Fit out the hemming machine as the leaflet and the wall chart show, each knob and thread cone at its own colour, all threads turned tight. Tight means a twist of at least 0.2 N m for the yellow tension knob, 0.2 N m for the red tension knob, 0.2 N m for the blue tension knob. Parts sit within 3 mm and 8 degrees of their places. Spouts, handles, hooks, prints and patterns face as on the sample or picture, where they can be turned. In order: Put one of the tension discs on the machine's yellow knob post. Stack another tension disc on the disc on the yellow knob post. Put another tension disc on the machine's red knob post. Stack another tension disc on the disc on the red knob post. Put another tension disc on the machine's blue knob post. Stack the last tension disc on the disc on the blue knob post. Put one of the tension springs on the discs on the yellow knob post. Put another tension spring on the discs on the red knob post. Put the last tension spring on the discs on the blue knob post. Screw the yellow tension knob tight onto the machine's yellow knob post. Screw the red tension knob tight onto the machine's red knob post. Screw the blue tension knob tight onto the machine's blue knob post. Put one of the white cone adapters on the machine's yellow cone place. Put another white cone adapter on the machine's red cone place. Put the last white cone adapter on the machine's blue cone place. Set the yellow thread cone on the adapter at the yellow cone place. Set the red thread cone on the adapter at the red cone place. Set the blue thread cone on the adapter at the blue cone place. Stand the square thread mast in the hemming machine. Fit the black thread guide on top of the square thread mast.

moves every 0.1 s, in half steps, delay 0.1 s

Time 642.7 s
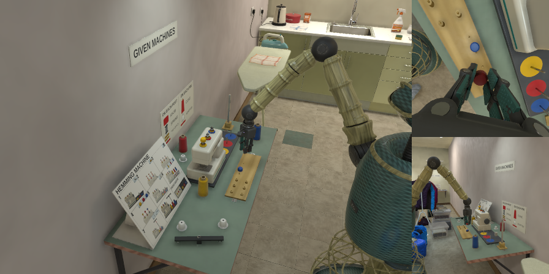C533 R556767639500600500439500580025e637619628

R462456483500438500500
R463456485500440500500
R464456487500440500500
R463456485500440500500
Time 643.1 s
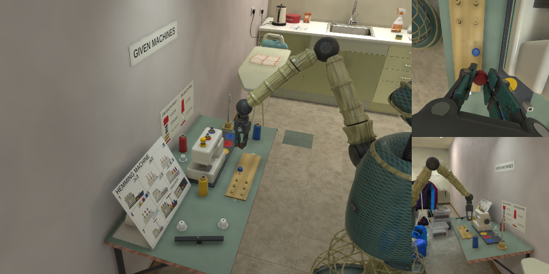C533 R548758636500600500410500544025e641623636

R463456485500440500500
R461456486500440500500
R461456486501440502500
R461458486501440502500
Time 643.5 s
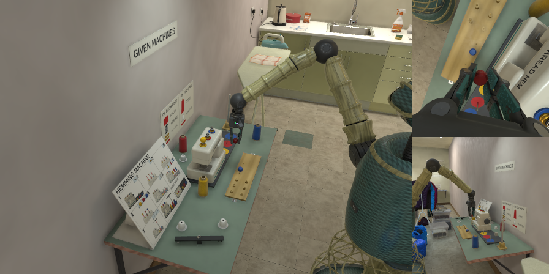C533 R540749633501600500400501505025e642626641

R461458486500440500500
R460458487500440500500
R459460485500440500500e485530526
R459462485500440500500
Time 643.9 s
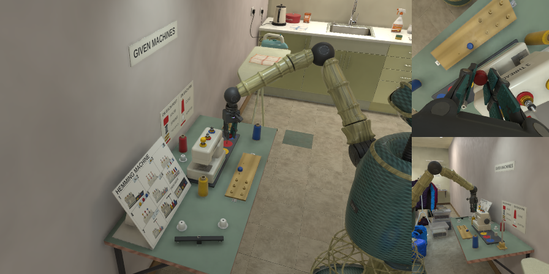C533 R531739630500600500411500455025e640633648

R456462488500440500500
R454464489500438500500
R453466487501438502500
R451470488501440502500
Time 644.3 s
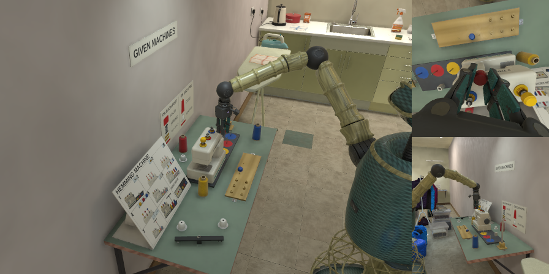C533 R520731628500600500440501420025e634638650

R448476490500440500500
R446484491500440500500
R446496495500440500500
R450506500499444503500
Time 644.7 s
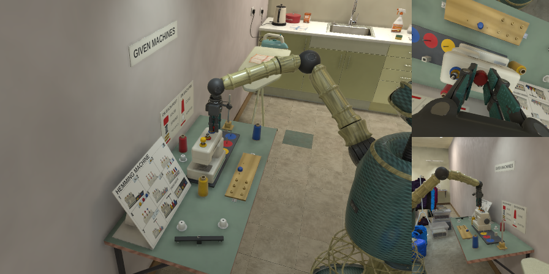C533 R509728627501600500481500402025e624644649

R461512501499456503500
R475512502501470502500
R488508498501484502500
hold
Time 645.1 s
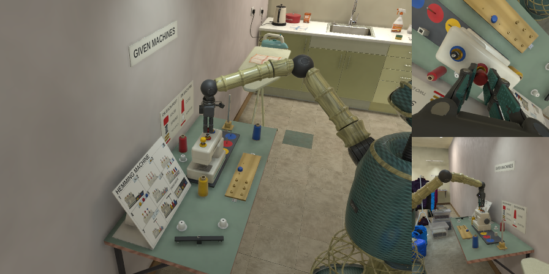C533 R502731627500600500505500400025e619648648

R501498497
hold
R502500499
R502502499
R502506499
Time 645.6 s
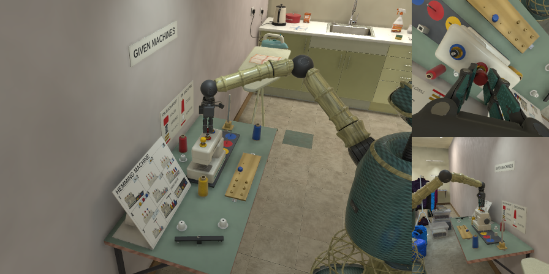C533 R503731627500600500506500400025e619649649

R502510499
R502510499
R501512497
R501514497500508500500
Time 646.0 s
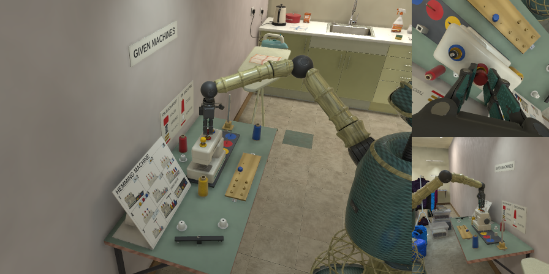C533 R503733627500600500506500400025e619649649

R500508500500546500500e496494491
R500506500500588500500
R500506500499606498500
R500506500499610498500
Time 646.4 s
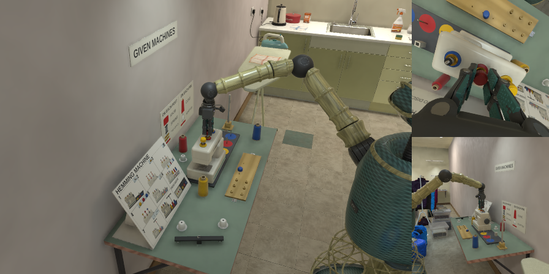C533 R503734627500600500463500407025e618645644

R500506500498612501500
R500506500498614501500
R500506500497612499500e493466453
R500506500498612501500
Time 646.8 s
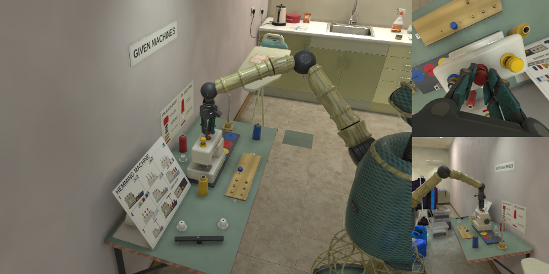C533 R503734627500600500407500464025e617636634

R500506500500612500500
R500506500499612498500
R500506500500612500500
R501506502500612500500
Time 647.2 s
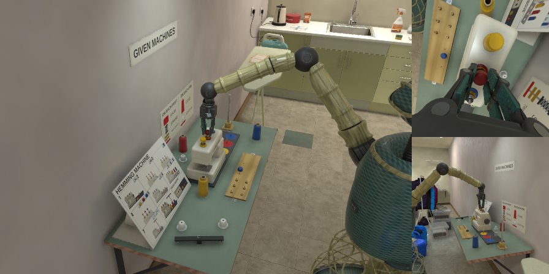C533 R503734627500600500411500545025e614629620

R501506502499612498500e483478435
R501506502497612499500
R500506500497612499500
R500506500499612498500
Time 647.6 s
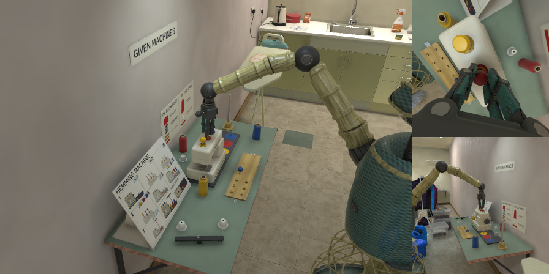C533 R503734627499600500473500596025e610624605

R502506499499612498500
R502506499497612499500
R503506501497612499500
R501506502497614499500
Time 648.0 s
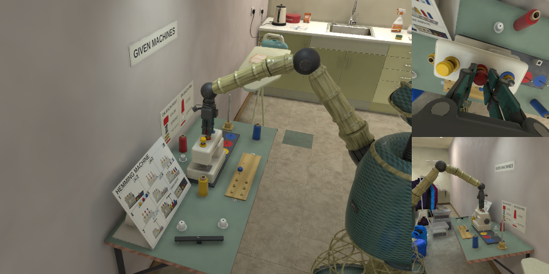C533 R503733627500600501552500585025e605623588

R500506500497614499500
R500506500498612501500
R502506499500612500500
R502506499500612500500
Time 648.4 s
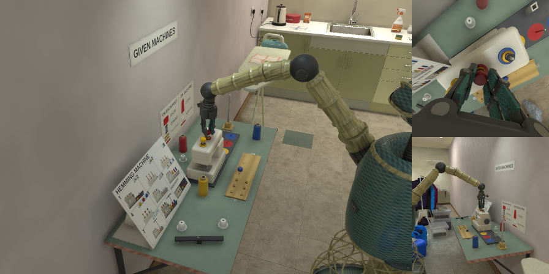C533 R503733627500600500598500518025e599626572

R500506500497612499500
R500506500497612499500
R500506500500612500500
R499506498499612498500
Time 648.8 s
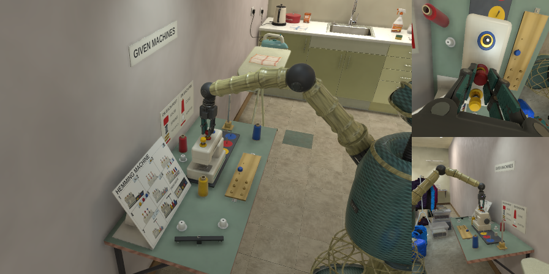C533 R503733627500600500580500440025e593632558

R500506500499612498500
R500506500499612498500
R499506498497612499500
R500506500497604499500e473544457
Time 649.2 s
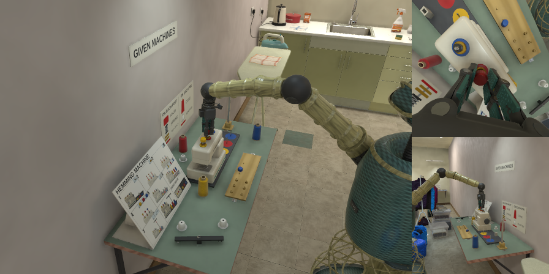C533 R503733627500600501509501400025e587640547

R500506500497566499500
hold
R500506500498506501500
hold
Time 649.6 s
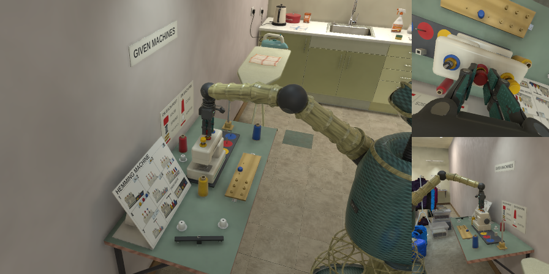C533 R503733627500600501471501404025e585644543

R500506500
R500506500500500500512
R500502500
R500498500
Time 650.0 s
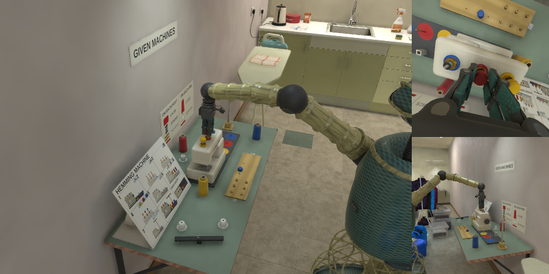C533 R503734627500600501470501405035e585644543

R502492499498500501500
R502494499498492501500
R501500497500456500500
R500502500500418500500
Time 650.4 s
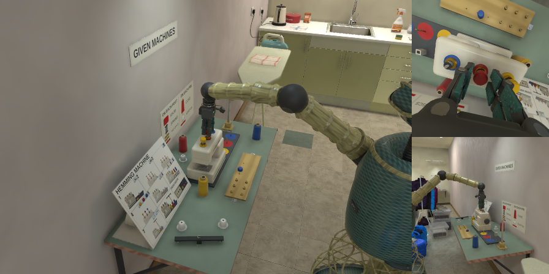C533 R503733627500600500476500403038e586642545

R500500500500400500500
R502496499500398500500
R502498499501398502500
R500498500501396502500e524470546
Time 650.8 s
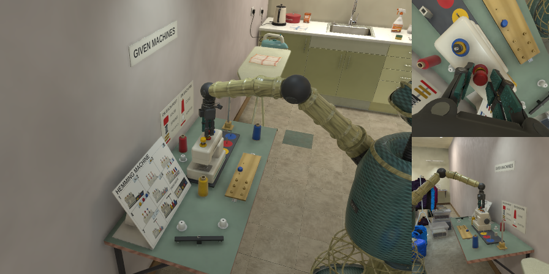C533 R503733627500600500547500412038e591634555

R500498500502396499500
R499500498502396499500
R500500500500396500500
R503498501500398500500
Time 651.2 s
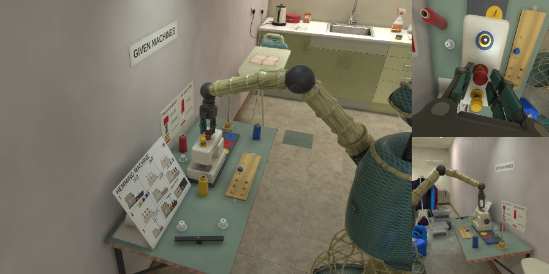C533 R503733627500600500596500471038e596628566

R500498500500398500500
R499498498500398500500
R502500499501398502500
R502500499501396502500
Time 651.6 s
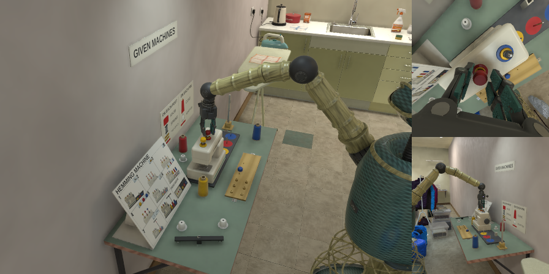C533 R503733627500600500589499546038e602624581

R502498499500396500500
R499498498500398500500
R500500500500398500500
R500500500500398500500
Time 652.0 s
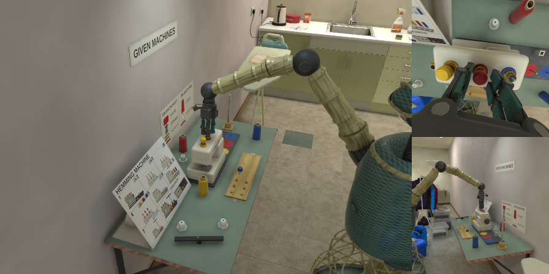C533 R503733627500600500530500595038e608623596

R502500499500398500500
R501498497500398500500
R501498497500396500500
R500500500500396500500
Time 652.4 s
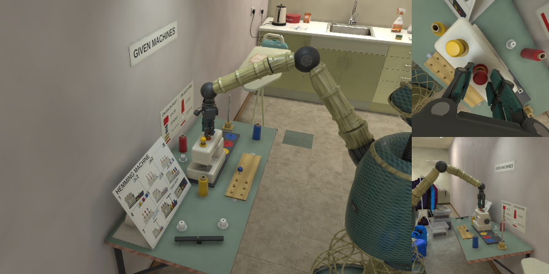C533 R503733627500600500455500589038e612626612

R500500500500398500500
R500500500501398502500
R501498497501398502500
R501498497500396500500
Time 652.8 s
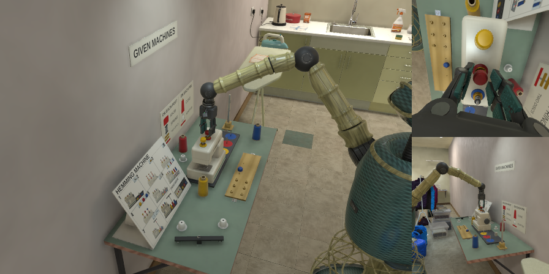C533 R503734627500600500405500532038e616632626

R499500498500396500500
R500502500500404500500
R502500499500440500500
hold
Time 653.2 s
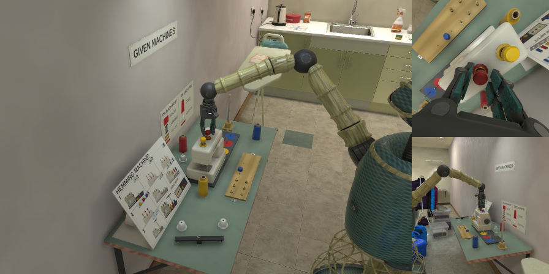C533 R503734627500600500408500461038e617638636

hold
R499498498500500500463
R500500500
hold
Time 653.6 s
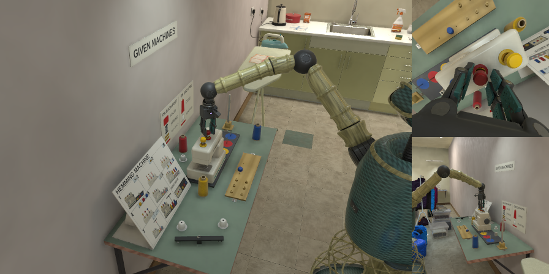C533 R503734627500600500409500458034e617638636

hold
R502500499500508500500
R502500499500546500500
R502500499500586500500
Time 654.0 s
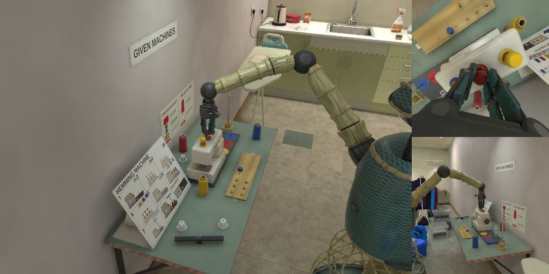C533 R503734627500600500407500464026e617636634

R502500499500604500500e491468449
R502500499500608500500
R502500499500608500500
R502500499500606500500
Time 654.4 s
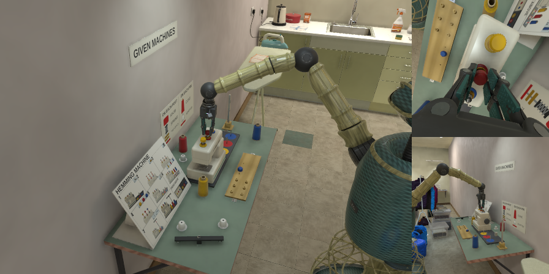C533 R503734627500600500408500539026e615630622

R502500499500608500500
R502500499499608498500
R502500499499608498500
R502500499499608498500
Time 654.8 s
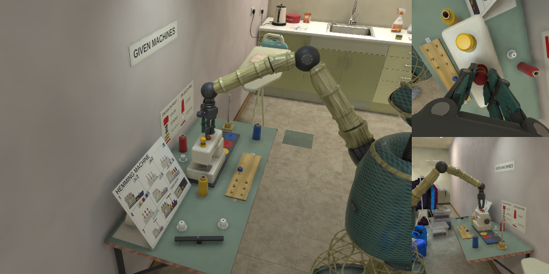C533 R503734627499600500464500593026e611624606

R502500499499606498500
R502500499499606498500
R502500499498606496500
R500500500497608497500
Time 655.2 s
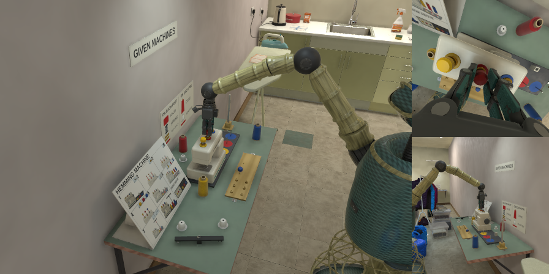C533 R503734627499600501542500591026e606623589

R500500500497608499500
R502500499500606500500
R502500499500606500500
R502500499500608500500
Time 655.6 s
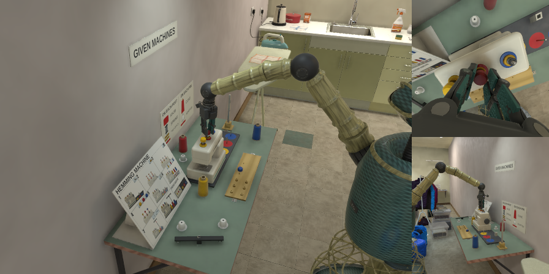C533 R503733627500600500595500532026e600625574

R502500499498606501500
R502500499498606501500
R502500499500606500500
R502500499499608498500
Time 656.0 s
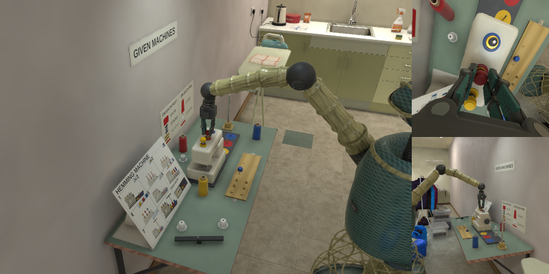C533 R503733627500600500589500454026e594631560

R502500499499608498500
R502500499499606498500
R502500499499606498500
R502500499499606498500
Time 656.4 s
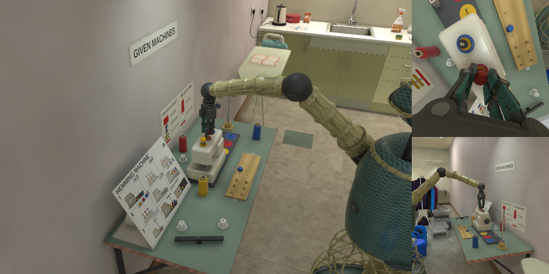C533 R503733627499600500528500404026e588638549

R502500499499608498500
R502500499499600498500
R502500499497562499500
R502500499497522499500
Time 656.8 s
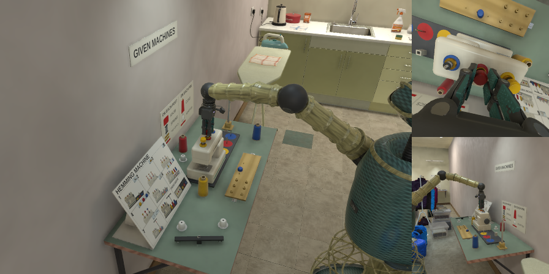C533 R503733627500600501456501410026e584645542

hold
R501500497
R502500499497500499512
hold
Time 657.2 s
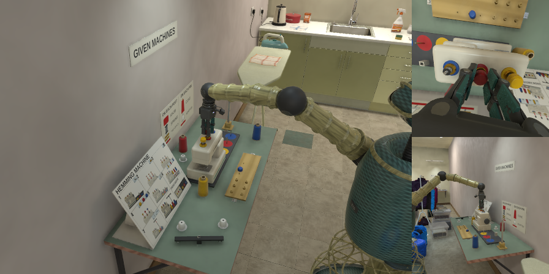C533 R503733627500600501452501412026e584645542

hold
hold
R500498500500492500500
R500498500500454500500e507488510
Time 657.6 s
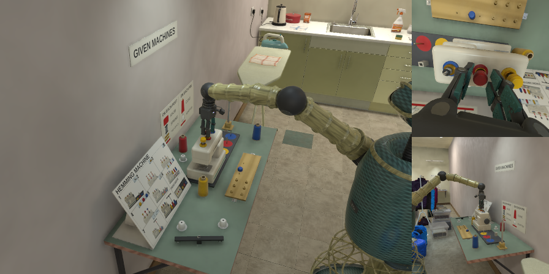C533 R503733627500600500453500412038e584645542

R500498500500414500500
R500500500500396500500
R502500499501394502500
R499498498501394502500
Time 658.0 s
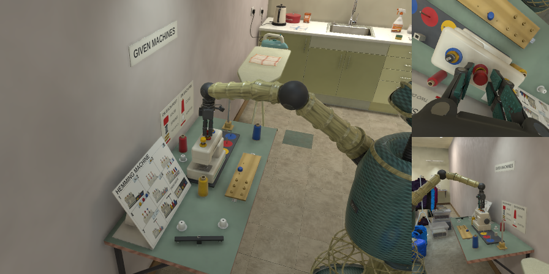C533 R503734627500600500514500401038e588638550

R501498497502394499500
R502498499502394499500
R500498500500392500500
R500498500500392500500
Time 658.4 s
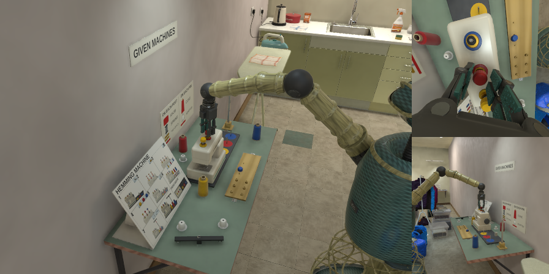C533 R503734627501600501574500433038e593632558

R500500500500394500500e528474560
R500500500500394500500
R502498499500394500500
R502498499500394500500
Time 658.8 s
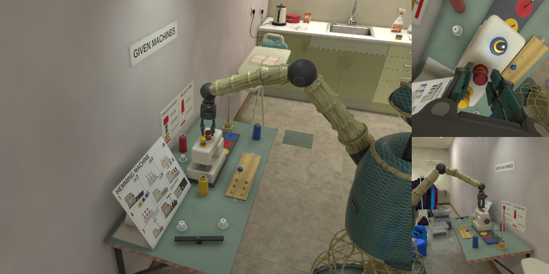C533 R503734627501600501598499518038e600625575

R500498500500392500500
R500500500500392500500
R500498500498394501500
R502498499500394500500
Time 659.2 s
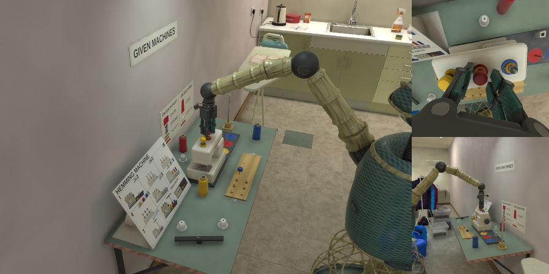C533 R503734627501600500555499583038e606623592

R501498497501394502500
R501500497501394502500
R500500500500394500500
R500500500500392500500
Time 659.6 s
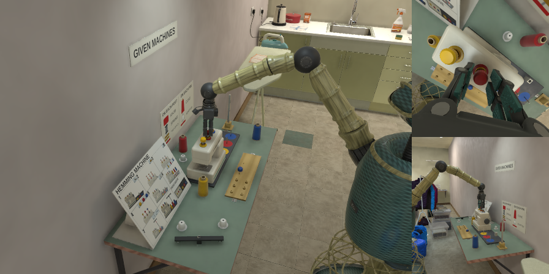C533 R503734627500600500478500598038e611625607

R500500500500394500500
R501500497500394500500
R501498497500394500500
R500498500500394500500
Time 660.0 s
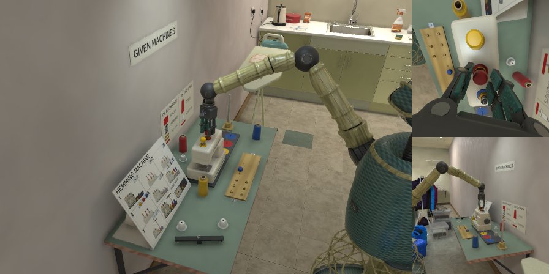C533 R503734627500600500414500552038e615630623

R500500500501394502500
R501500497501394502500
R501498497500400500500
R502498499500438500500
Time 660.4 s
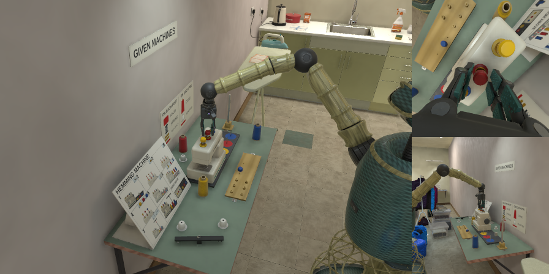C533 R503734627500600500403500475038e617637635

R500500500500478500500
R501500497
R501500497500500500462
hold
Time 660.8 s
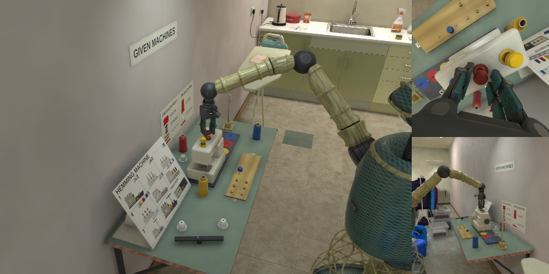C533 R503734627500600500410500457038e617638636

hold
hold
R502500499500508500500
R502500499500546500500
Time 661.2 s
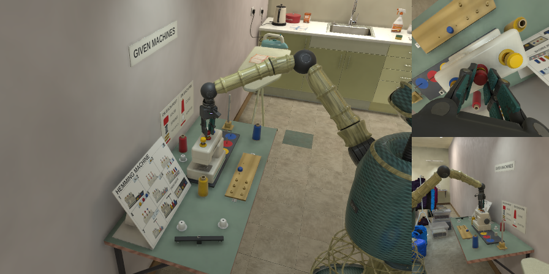C533 R503734627500600500409500458026e617638636

R502500499500586500500
R502500499500604500500
R502500499500608500500
R502500499499608498500
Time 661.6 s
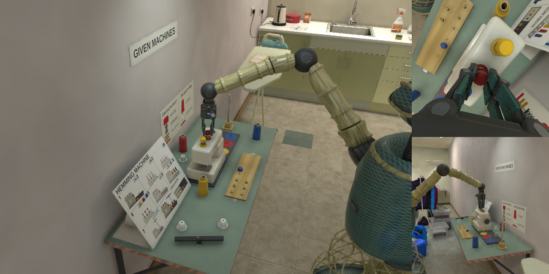C533 R503734627500600500402500518026e615631625

R502500499499608498500
R502500499499608498500
R502500499499608498500
R502500499499608498500
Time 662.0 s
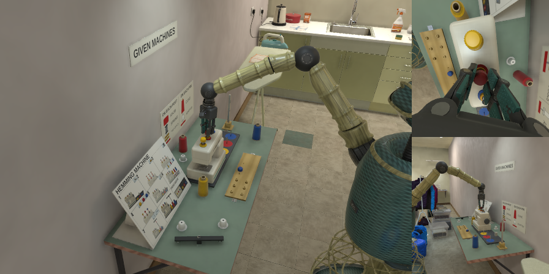C533 R503734627499600500445500583026e612625610

R502500499499608498500e478488429
R502500499499608498500
R502500499499608498500
R502500499498606496500
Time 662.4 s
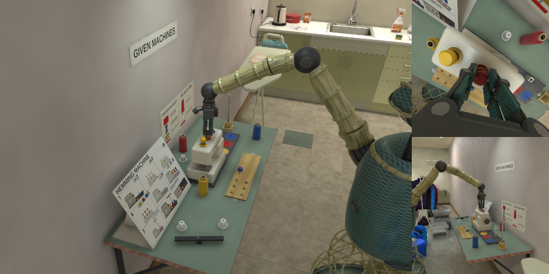C533 R503734627499600500523500597026e607623594

R502500499497608499500
R502500499497608499500
R502500499497606499500
R502500499497606499500
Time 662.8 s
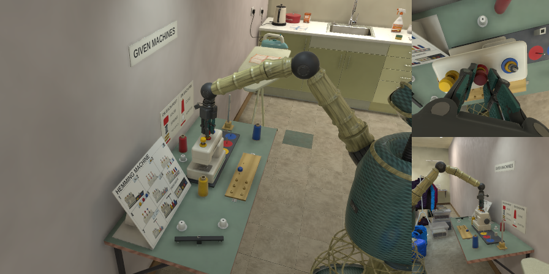C533 R503734627500600500586500551026e601625578

R502500499497608499500
R502500499500608500500
R502500499500606500500
R502500499500606500500
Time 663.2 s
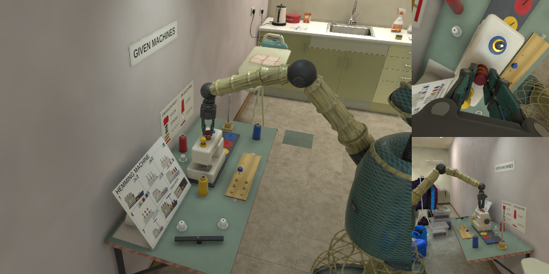C533 R503734627500600500596500473026e595629564

R502500499500606500500
R502500499499606498500
R502500499499608498500
R502500499499608498500
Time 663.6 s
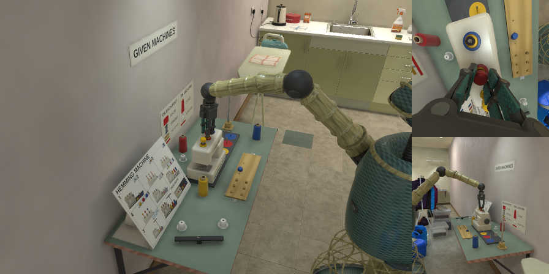C533 R503734627499600500548500412026e590636552

R502500499499606498500
R502500499499606498500
R500500500497600499500e473542463
R500500500497562499500
